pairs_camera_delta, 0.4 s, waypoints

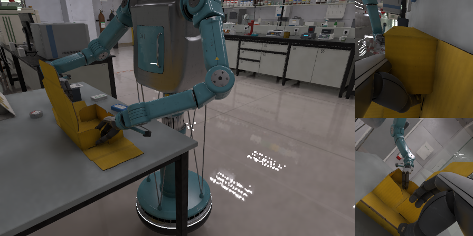R -515 -86 1099, 34 94 -1, 56 -21 -80, 44, tips 15 19 124, 21 78 126, 4 78 125. L -292 87 866, -63 76 12, 51 53 -67, 0, tips 11 -42 123, 21 -54 126, 4 -54 125. Base. Camera 1247, -1 -91 -41

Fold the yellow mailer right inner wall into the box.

R: position x=-20 y=+18 z=+33 rotation rx=-0.7 ry=+0.3 rz=-0.5 grip=-2 thumb thumb_x=+1 thumb_y=-1 thumb_z=+0 index index_x=+0 index_y=+0 index_z=+0 | L: position x=+0 y=+8 z=+5 rotation rx=-0.7 ry=+0.3 rz=+0.5 grip=+1 thumb thumb_x=+8 thumb_y=-27 thumb_z=-13 index index_x=-1 index_y=+24 index_z=-12 middle middle_x=+1 middle_y=+10 middle_z=-5 | base forward=+0 left=+0 turn_left=+0.0
